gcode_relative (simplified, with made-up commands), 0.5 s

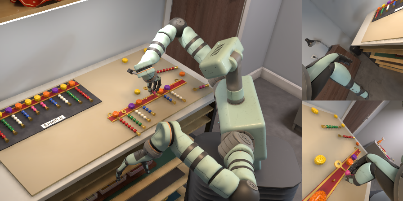R 417 -249 69, 0 -1 -100, -62 -79 1, 10, tips 13 27 104, 17 50 106, 4 51 105. L 476 374 181, 0 0 -100, -96 -29 0, 81, tips 13 10 103, 18 -89 104, 3 -90 105. Base. Camera 485 1325 1227, -3 -79 -61, -100 -3 9

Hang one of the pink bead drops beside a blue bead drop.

T1 G91 G1 X-5.1 Y30.8 Z-14.2 A0.0 B0.0 C-7.7 S0.0
